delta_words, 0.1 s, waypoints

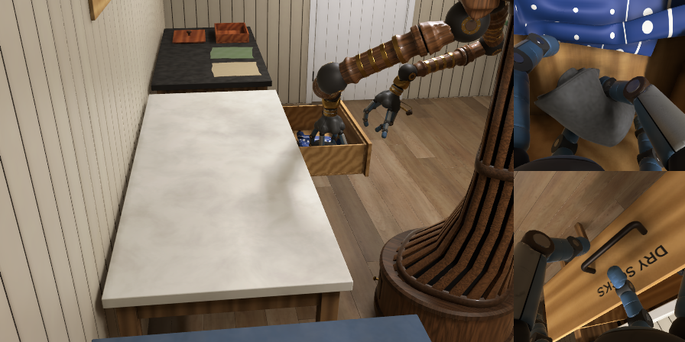R 536 959 2239, -47 88 -5, -88 -47 -9, 40, tips 0 -30 179, 143 0 160, 0 30 179, -146 0 158. L 313 1018 2082, 0 100 -1, 63 0 77, 10, tips 0 9 179, 78 0 185, -3 -20 180, -95 0 185. Base. Camera 1689, 0 47 88, 100 0 0

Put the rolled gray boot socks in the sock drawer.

R left 1 near 1 tipaway 0 close 1t500500500i503500497m500499500r500500500 L left 1 down 25 tipaway 0 close 9t500491495i500500500m504516492r499500500 B500500500
